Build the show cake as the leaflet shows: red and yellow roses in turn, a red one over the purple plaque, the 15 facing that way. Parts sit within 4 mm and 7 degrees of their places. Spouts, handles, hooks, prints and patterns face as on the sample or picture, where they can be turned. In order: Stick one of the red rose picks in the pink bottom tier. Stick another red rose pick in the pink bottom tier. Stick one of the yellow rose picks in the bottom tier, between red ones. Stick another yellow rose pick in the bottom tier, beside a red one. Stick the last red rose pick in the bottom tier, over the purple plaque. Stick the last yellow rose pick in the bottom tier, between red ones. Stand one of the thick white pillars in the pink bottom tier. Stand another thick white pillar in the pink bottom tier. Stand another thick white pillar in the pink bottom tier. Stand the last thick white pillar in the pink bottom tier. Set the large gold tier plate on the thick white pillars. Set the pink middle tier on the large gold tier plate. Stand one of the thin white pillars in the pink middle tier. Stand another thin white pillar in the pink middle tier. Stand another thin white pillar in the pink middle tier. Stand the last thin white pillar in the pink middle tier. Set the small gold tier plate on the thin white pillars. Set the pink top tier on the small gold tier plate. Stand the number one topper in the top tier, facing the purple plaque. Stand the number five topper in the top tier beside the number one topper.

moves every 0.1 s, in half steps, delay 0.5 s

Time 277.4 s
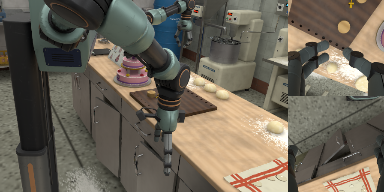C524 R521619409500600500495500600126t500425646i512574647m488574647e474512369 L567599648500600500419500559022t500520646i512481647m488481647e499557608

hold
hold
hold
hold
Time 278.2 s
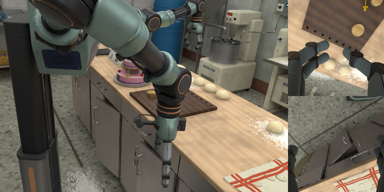C524 R520619400500600500499500600126t500425646i512574647m488574647e472511359 L576600637500600500422500562022t500520646i512481647m488481647e510557596

L477526500
L466542502
L454552505
L440562506
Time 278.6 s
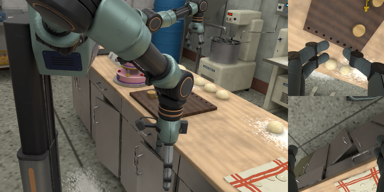C524 R521619399500600500499500600126t500425646i512574647m488574647e472511359 L577600636500600500422500562022t500520646i512481647m488481647e510557595

L430568509
L427570509
L427570509
L431572508
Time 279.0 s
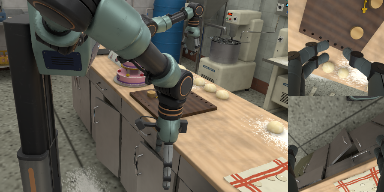C524 R521619399500600500499500600126t500425646i512574647m488574647e473511359 L570609637500600500422500562022t500520646i512481647m488481647e502569599

L435572508
L440576506
L445580506
L451586505
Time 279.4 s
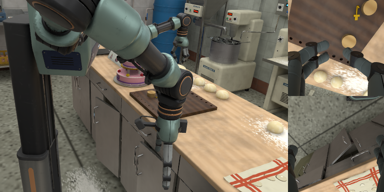C524 R520619399500600500499500600126t500425646i512574647m488574647e472511359 L557622639500600501422500562022t500520646i512481647m488481647e488579606

L461584505
L470582502
L482570501
L487554500
